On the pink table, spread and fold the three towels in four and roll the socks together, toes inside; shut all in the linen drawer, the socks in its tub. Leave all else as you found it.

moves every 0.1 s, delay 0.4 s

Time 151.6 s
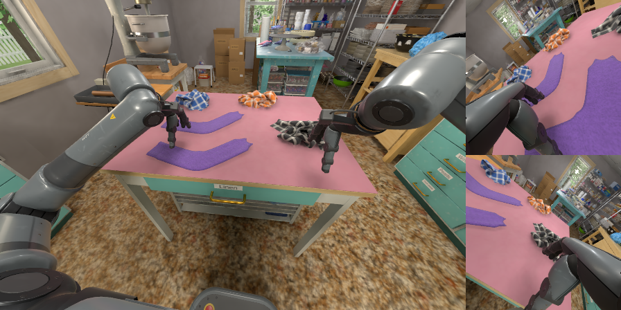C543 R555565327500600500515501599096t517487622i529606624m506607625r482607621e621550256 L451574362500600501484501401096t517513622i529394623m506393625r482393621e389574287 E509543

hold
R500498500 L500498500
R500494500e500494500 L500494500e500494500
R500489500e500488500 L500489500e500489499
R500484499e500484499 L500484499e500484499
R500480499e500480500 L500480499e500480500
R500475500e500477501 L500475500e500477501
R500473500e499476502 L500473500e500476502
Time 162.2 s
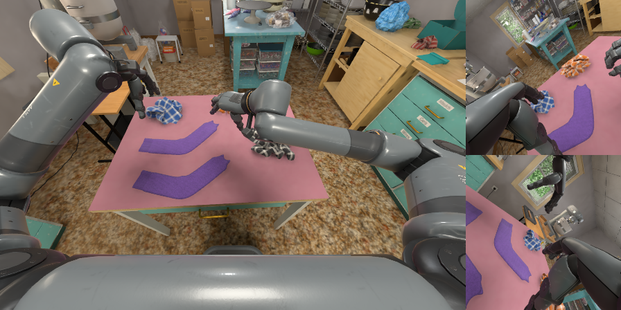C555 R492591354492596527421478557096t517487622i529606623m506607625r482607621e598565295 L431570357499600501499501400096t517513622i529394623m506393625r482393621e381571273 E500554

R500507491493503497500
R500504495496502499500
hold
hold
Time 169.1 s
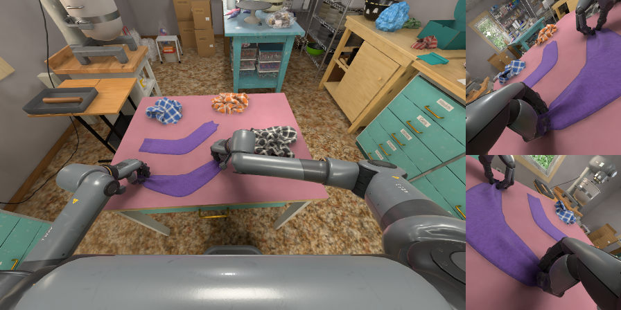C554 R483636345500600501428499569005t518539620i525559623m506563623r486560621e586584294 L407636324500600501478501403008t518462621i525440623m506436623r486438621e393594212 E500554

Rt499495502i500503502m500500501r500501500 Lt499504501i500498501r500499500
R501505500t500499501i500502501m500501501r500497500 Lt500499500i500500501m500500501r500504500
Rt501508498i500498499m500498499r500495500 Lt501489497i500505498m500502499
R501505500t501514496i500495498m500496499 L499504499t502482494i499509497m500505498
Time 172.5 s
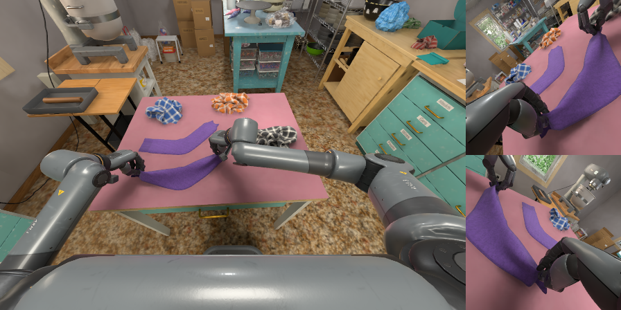C554 R482623348496600504426495568000t516545621i524556624m506556624r487551621e587579296 L407623327500600500480500402000t516456621i524442624m506443623r487446621e389592217 E500554

R498488524501498501500i498481491r500499500 L500489515500498500500
R498490525501499502500 L500490516
R498491525501499502500e493490508 L499492516500499500500
R498493525501498501500 L499493516501498500500
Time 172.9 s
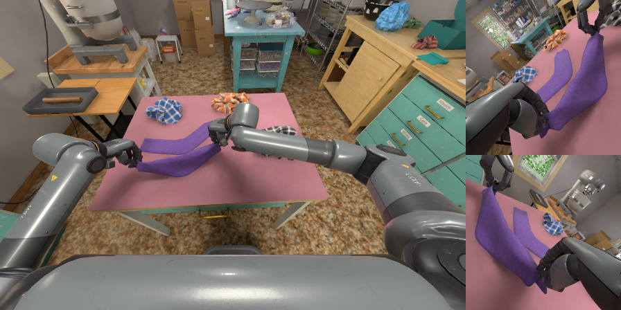C554 R481616358494600506425492566000t516545621i524556624m506556624r487551621e585575300 L406616333500600499482499402000t516456621i524442624m506443623r487446621e386592225 E500554

R498493525502498501500 L500493517
R497495525 L499495518500499500500
R497498525501499502500 L498498519500498500500
R496504524501498502500 L497504519500498500500t505475487
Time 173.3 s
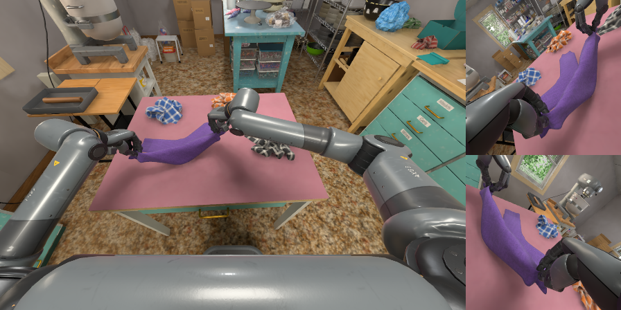C555 R480612369492599507424489564000t516545621i524556624m506556624r487551621e581570304 L406612340500600499485499401000t516456621i524442624m506443623r487446621e384591233 E500554

R494510522502498502500 L496510519500498500500
R493515518 L494515518
R494519515501499501500 L493519516501499500500
R494519512501498501500 L493519513501499501500
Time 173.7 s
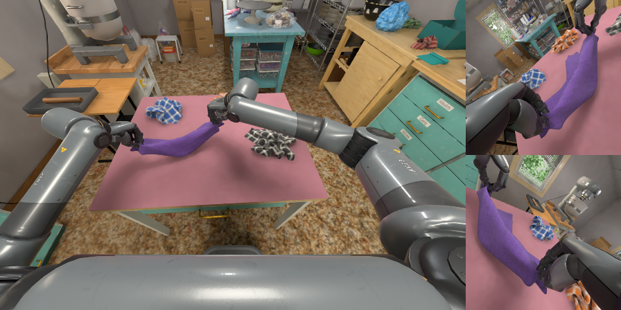C555 R479612380489599508423487562000t516546621i524556624m506556624r487551621e575569307 L405611348500600499487499401000t516456621i524442624m506443623r487446621e384591241 E500554

R495516510 L494516510
R497512507 L496512507500499500500
R498508504501500500500 L497508504
R499504501 L499504502
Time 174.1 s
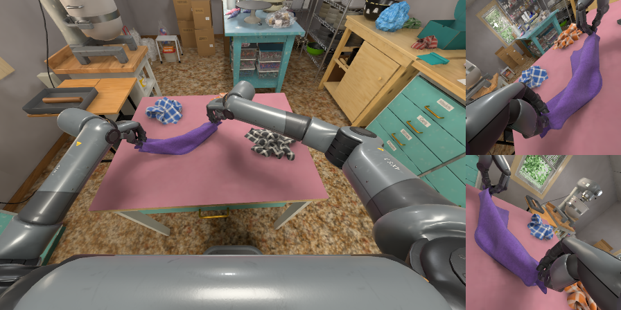C555 R476619387487599509421484560000t516546621i524556624m506556624r487551621e567570308 L402619356500600499489499401000t516456621i524442624m506443623r487446621e385592246 E500554

R500501500
hold
hold
hold
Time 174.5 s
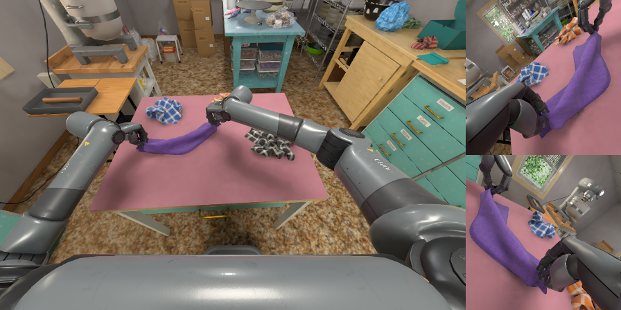C555 R474623390487599510421484559000t516546621i524556624m506556624r487551621e564572309 L401623358500600499490499401000t516456621i524442624m506443623r487446621e386593248 E500554

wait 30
R499502502 L499502502
R498504504 L498504504
R497506506 L497507506
R497508508500499500500 L496509508501499500500
R495510509 L496511509
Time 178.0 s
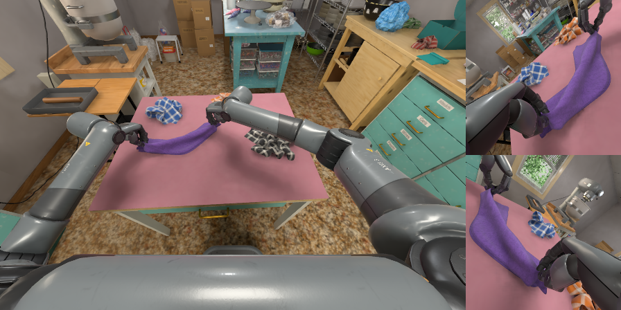C554 R474624390487599510421484559000t516546621i524556624m506556624r487551621e563572309 L401623359500600499490499401000t516456621i524442624m506443623r487446621e386593248 E500554

R495511510499500499500 L496512510
R495511511499500499500 L495512510
R496511511 L495512510
R496510510500499500500 L496510510500499500500
